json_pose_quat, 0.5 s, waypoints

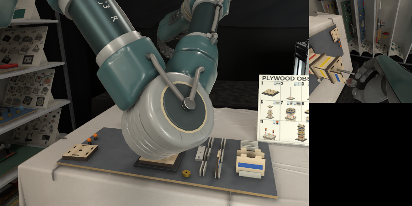R 404 -288 428, 75 3 -66, -6 100 -3, 20, tips 15 29 124, 24 64 125, 7 64 126, -10 40 66, -21 39 60. Base. Camera -282 -461 498, 90 33 -29, 33 -94 -5
{"arm": {"position": [0.404, -0.288, 0.428], "rotation": [0.412, -0.033, 0.911, 0.001], "gripper": 0.020, "thumb": [0.015, 0.029, 0.124], "index": [0.024, 0.064, 0.125], "middle": [0.007, 0.064, 0.126], "ring": [-0.010, 0.040, 0.066], "little": [-0.021, 0.039, 0.060]}, "base": [0.000, 0.000, 0.000]}

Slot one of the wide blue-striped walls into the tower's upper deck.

{"arm": {"position": [0.409, -0.284, 0.428], "rotation": [0.410, -0.034, 0.911, -0.001], "middle": [0.007, 0.064, 0.125]}, "base": [-0.022, -0.015, 0.000]}
